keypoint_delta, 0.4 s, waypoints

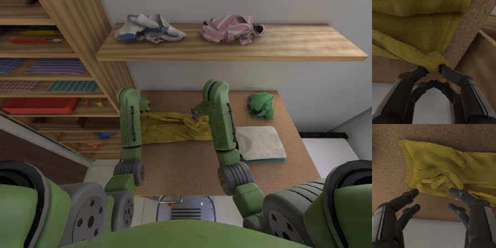R 90 582 425, -6 96 29, -98 0 -19, 60, tips 18 -38 146, 18 38 147, -18 38 146, -18 -38 146. L -253 632 516, -5 88 48, -99 1 -12, 0, tips 18 10 147, 18 -4 145, -18 -4 145, -18 5 144. Base. Head 0 57. Camera 1500, 0 84 54, 100 0 0

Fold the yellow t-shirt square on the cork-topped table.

R500500500504500501496500499t500500500m500500500r500500500 L500491495501500500501500500t499473485i500531478m500532479r500469480 B500500500
